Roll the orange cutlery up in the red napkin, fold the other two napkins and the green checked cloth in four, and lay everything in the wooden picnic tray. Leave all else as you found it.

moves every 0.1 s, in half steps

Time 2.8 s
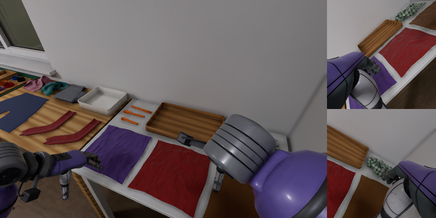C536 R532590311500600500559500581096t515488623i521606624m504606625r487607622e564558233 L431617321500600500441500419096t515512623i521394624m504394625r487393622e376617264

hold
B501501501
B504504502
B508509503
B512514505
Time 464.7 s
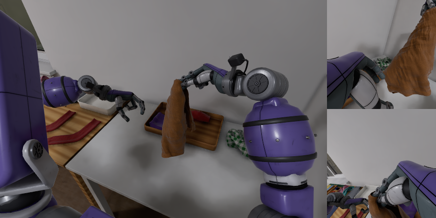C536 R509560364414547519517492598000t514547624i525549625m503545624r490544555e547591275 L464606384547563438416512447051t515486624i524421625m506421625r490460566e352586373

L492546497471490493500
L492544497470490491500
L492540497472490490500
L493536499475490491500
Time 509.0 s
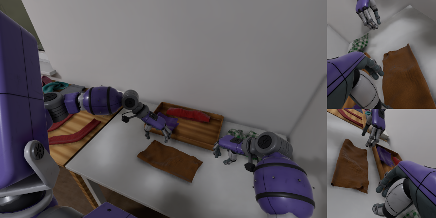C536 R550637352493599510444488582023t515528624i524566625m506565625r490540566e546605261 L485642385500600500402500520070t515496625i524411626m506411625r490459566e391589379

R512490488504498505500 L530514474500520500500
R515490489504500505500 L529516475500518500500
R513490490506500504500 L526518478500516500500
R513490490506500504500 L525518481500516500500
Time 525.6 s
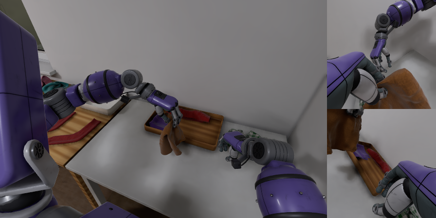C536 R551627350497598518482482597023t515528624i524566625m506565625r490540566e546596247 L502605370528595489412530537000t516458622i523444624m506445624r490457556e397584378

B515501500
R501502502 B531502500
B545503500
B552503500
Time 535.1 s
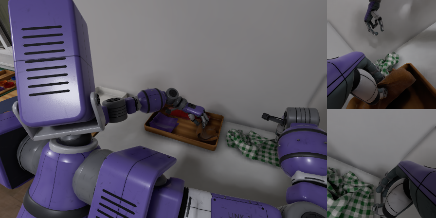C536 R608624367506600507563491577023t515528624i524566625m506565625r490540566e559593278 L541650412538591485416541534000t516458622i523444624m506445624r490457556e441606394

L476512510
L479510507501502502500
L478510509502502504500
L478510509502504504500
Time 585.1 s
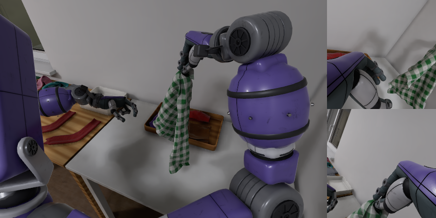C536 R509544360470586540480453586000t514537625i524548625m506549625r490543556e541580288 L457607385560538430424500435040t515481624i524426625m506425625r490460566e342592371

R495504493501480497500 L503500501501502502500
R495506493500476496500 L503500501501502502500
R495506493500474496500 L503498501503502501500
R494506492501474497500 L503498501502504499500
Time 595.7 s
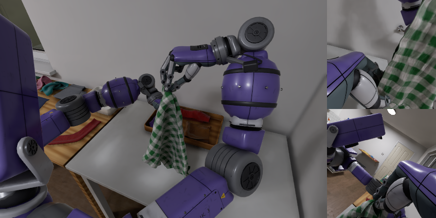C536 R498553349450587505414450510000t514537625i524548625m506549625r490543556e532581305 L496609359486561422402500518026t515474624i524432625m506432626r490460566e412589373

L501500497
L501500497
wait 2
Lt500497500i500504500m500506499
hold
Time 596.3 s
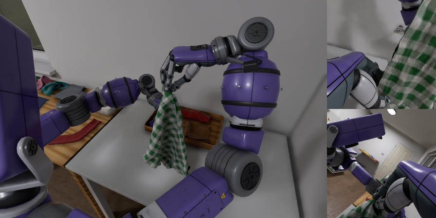C536 R498553349450587505414450510000t514537625i524548625m506549625r490543556e532581305 L496609359486561422402500518025t515473624i524433625m506434626r490460566e412589373

Lt500497501m500506500
Lt500497500i500504500m500504500
Lt500496500m500505500
Lt500495500i500504500m500505500
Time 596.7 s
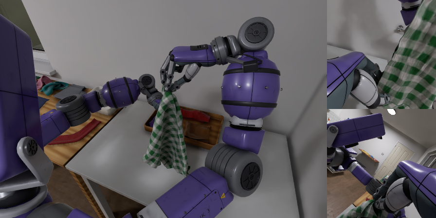C536 R498553349450587505414450510000t514537625i524548625m506549625r490543556e532581305 L496609359486561422402500518016t515470624i524438625m506440625r490460566e412589373

Li500504500m500505500
Lt500496500i500504500m500505500
Lt500495500i500504500m500505500
Li500504500m500505500
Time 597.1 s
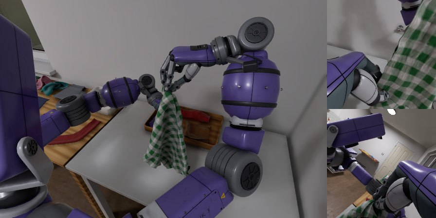C536 R498553349450587505414450510000t514537625i524548625m506549625r490543556e532581305 L496609359486561422402500518004t515464624i524443625m506447625r490460566e412589373

Lt500495500i500504500m500505500
Lt500495500i500505500m500505500
Lt500494500i500505500
Lt500492499i500505499
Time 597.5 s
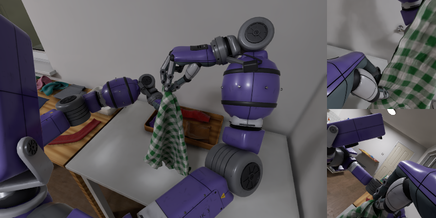C536 R498553349450587505414450510000t514537625i524548625m506549625r490543556e532581305 L496609359486561422402500518000t515462626i524448626m506450627r490460566e412589373

Lt500495499
Lt500489496i498504498m499507496r500500499
Lt501482493i497507497m499510494r500500497
Lt502477491i497509496m499512493
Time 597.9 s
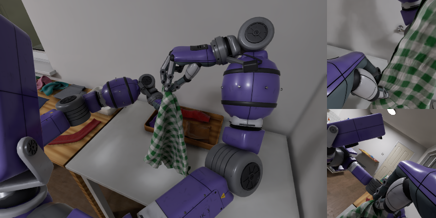C536 R498553349450587505414450510000t514537625i524548625m506549625r490543556e532581305 L496609358486561422402500518000t515461625i524449625m507450627r490460565e412589373

Lr500500497
Lr500500497
Li497509497r500500497
Lr500500497
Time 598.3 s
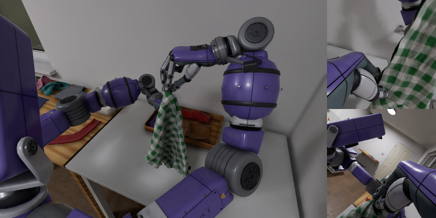C536 R498553349450587505414450510000t514537625i524548625m506549625r490543556e532581305 L496609358486561422402500518000t515461625i524449625m508451627r490460561e412589373

Lr500499497
Lr500499497
hold
Lr500499498
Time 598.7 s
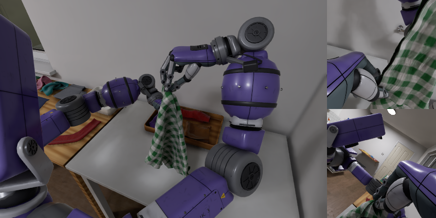C536 R498553349450587505414450510000t514537625i524548625m506549625r490543556e532581305 L496609358486561422402500518000t515461625i524450626m508451627r490459557e412589373

hold
Lr500499499
Lr500499499
hold
hold
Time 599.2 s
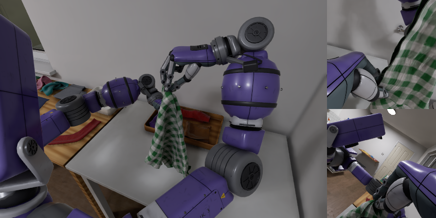C536 R498553349450587505414450510000t514537625i524548625m506549625r490543556e532581305 L496609359486561422402500518000t515461625i524450626m508451627r490457556e412589373

hold
hold
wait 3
L498498501502502499500
R502500499 L494496502504502498500
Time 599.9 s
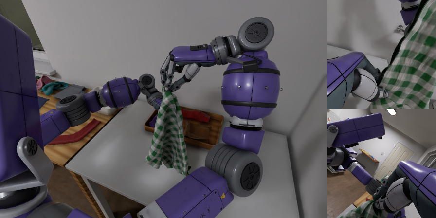C536 R498553349450587505414450510000t514537625i524548625m506549625r490543556e532581305 L496609359486562423402500519000t515461625i524450626m508451627r490457556e412589373

R504502498500502500500 L491492504506502498500
R504504498 L485488506508502494500
R506504500500504500500 L480482509510502494500
R508504499502504499500 L476480510512504493500
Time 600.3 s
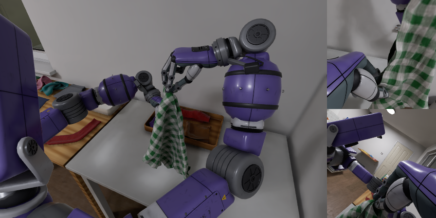C536 R499554349451587506414450512000t514537625i524548625m506549625r490543556e533582305 L493606360487567427402503520000t515461625i524450626m508451627r490457556e408587375

R508504499502504499500 L473478509513504490500
R508506499500504500500 L472476512513504490500
R508506499500506500500 L470476512513504490500e465480510
R510506498500506500500 L472474512515504489500
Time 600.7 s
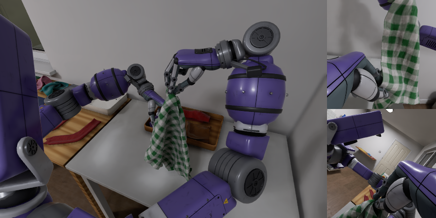C536 R501555349451587509414450514000t514537625i524548625m506549625r490543556e534583303 L487602363490574434403508523000t515461625i524450626m508451627r490457556e402584377

R511508500500506500500 L472470512514502488500
R511510500499508498500 L472466512514500488500
R511512500499510498500 L471460514516500487500
R510510498499510498500 L472458512516500487500
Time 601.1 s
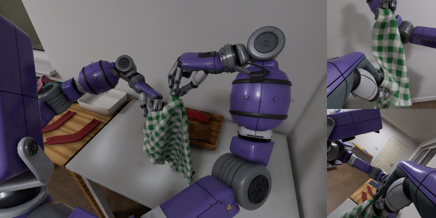C536 R503557349452587511415451520000t514537625i524548625m506549625r490543556e536585300 L481594366497582443404514525000t515461625i524450626m508451626r490457556e393580379

R513512499499510498500 L472456512514500486500
R513512499499510498500 L471452514515498485500
R511512500499510498500e510504478 L473454513515498485500e460476504
R511512500499510498500 L473454513515498485500
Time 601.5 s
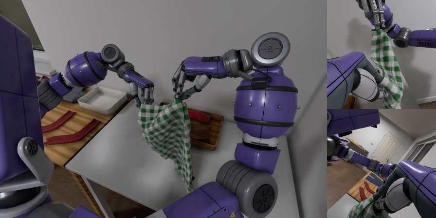C536 R506559349454588514416452526000t514537625i524548625m506549625r490543556e538586296 L476585369507588453406522526000t515461625i524450626m508451626r490457556e385576380

R513514499499510498500 L471454514515496485500
R513514501499510498500 L473456513514496486500
R511512500498510496500 L473456513514496486500
R509514501498510496500 L476454510514496486500
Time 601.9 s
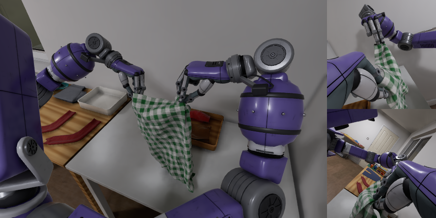C536 R509562349457589517418454533000t514537625i524548625m506549625r490543556e539588292 L470575372519591464408529526000t515461625i524450626m508451626r490457556e378573380

R507514501499510498500 L482450508514498486500
R504514500497512499500 L489452505512498486500e482478494
R501516502497512497500 L496452502510498487500
R496516502497510497500 L501450497508498488500
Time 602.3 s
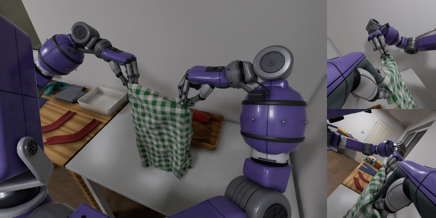C536 R510566349460590519420456541000t514537625i524548625m506549625r490543556e541590289 L468565374529592472411536528000t515461625i524450626m508451626r490457556e374568379

R494516502495510498500 L505448496506498489500
R494516502493512499500 L508448494506498489500
R494518502495512498500 L508448494506498489500
R493518503496512500500 L508446494508498488500
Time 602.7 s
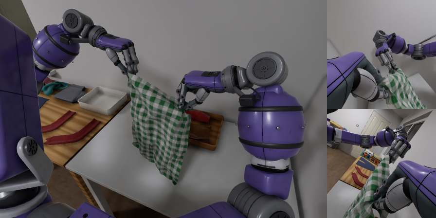C536 R509569350463591518423459549000t514537625i524548625m506549625r490543556e542592286 L470553373537590477414543528000t515461625i524450626m508451626r490457556e375564378

R493518503494510500500 L508450494506498489500e503476492
R494516502495510498500 L508452494506498489500e505472491
R496512502495510498500 L507458495504498490500
R496510502496508500500 L505466496503498492500
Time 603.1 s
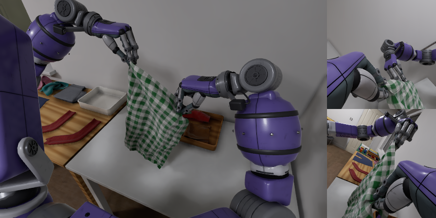C536 R507573350465592517427462557000t514537625i524548625m506549625r490543556e542593283 L472543372545588482417548529000t515461625i524450626m508451626r490457556e377559376

R496508502498504501500 L504476498502498495500
R498506501498504501500 L502484499
L500492500501500497500
hold
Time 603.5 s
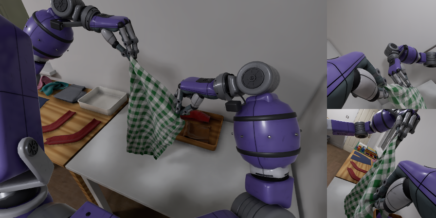C536 R507574351465592517429462559000t514537625i524548625m506549625r490543556e543594282 L472539372547587483418550529000t515461625i523450625m508451626r490457556e377558376

hold
hold
hold
hold
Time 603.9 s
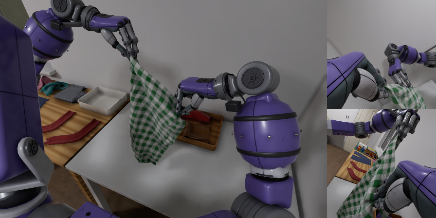C536 R507574351465592517429462559000t514537625i524548625m506549625r490543556e543594282 L472539372547587484418550529000t515461625i523450625m508451626r490457556e377558376

hold
hold
R500502500
hold
